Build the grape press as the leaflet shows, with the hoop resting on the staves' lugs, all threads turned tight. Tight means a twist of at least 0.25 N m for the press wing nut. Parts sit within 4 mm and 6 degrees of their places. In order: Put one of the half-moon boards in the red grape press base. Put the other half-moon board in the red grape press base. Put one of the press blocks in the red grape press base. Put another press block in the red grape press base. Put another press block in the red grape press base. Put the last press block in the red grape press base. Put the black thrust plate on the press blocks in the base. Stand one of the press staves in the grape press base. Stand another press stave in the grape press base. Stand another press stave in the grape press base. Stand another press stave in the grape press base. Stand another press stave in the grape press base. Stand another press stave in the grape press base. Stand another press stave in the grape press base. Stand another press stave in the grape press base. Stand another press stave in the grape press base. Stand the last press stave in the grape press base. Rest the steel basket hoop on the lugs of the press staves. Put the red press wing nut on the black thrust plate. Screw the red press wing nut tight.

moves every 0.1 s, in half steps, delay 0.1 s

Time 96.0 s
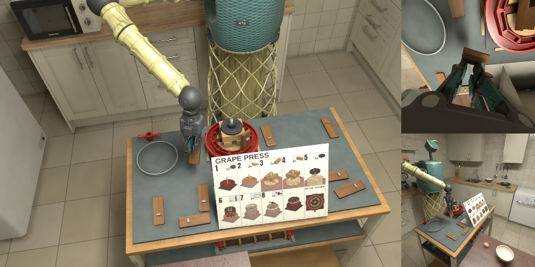C549 R474762462496599489595500468015e400646543

R557474504534510486500
R556476502532510487500
R556476502532512487500
R553480502532512487500
R549490502529510486500
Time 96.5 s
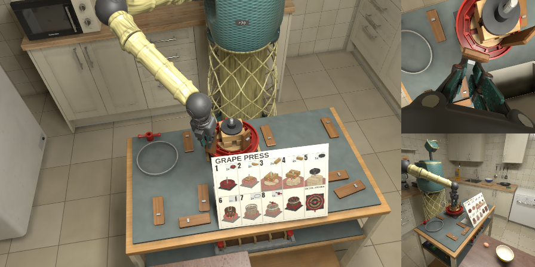C549 R489755463508598519591500458015e408652535

R544500502525510487500
R527516504516506492500
R511526502
R502520503
R499508503
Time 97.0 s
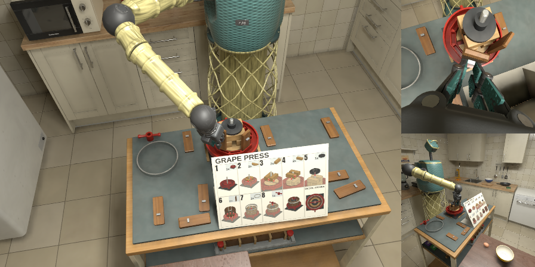C549 R497758463517593533588501453015e414659529

hold
hold
R502500499
hold
hold
hold
